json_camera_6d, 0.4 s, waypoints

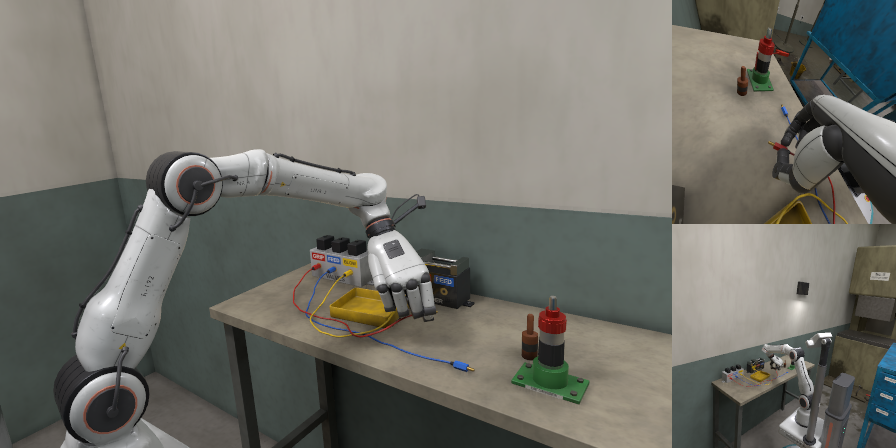R 185 198 984, 29 90 33, 17 29 -94, 0, tips 25 51 154, 26 79 156, 9 63 96, -14 58 86, -30 57 77. Base. Camera 1355, -8 -97 -24
{"arm": {"position": [0.185, 0.198, 0.984], "rotation": [0.942, -0.330, 0.064, 0.166, 0.290, -0.943], "gripper": 0.000, "thumb": [0.025, 0.051, 0.154], "index": [0.026, 0.079, 0.156], "middle": [0.009, 0.063, 0.096], "ring": [-0.014, 0.058, 0.086], "little": [-0.030, 0.057, 0.077]}, "base": [0.000, 0.000, 0.000]}

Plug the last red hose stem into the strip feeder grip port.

{"arm": {"position": [0.187, 0.173, 1.075], "rotation": [0.794, -0.417, 0.443, 0.575, 0.276, -0.770], "gripper": 0.000, "thumb": [0.026, 0.061, 0.149], "index": [0.028, 0.069, 0.151], "middle": [0.009, 0.063, 0.096], "ring": [-0.014, 0.059, 0.085], "little": [-0.030, 0.058, 0.078]}, "base": [0.000, 0.000, 0.000]}
